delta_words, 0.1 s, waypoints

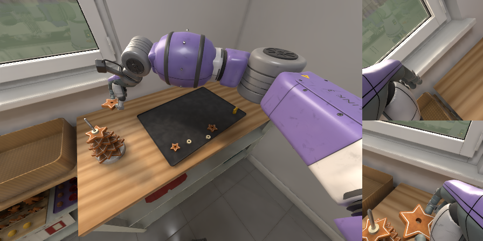R -237 280 341, -32 91 -25, -60 0 80, 22, tips 16 21 107, 17 71 108, 6 45 65, -10 43 58. L -491 163 239, 0 100 0, 29 0 -96, 96, tips 15 12 123, 21 -106 124, 4 -106 125, -13 -107 122. Base. Camera 508, 0 73 68, 100 0 0

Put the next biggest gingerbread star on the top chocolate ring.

R left 33 up 3 near 24 ccw 6 close 15t500503499i500496499m500500500r500500500 L right 0 tipaway 0
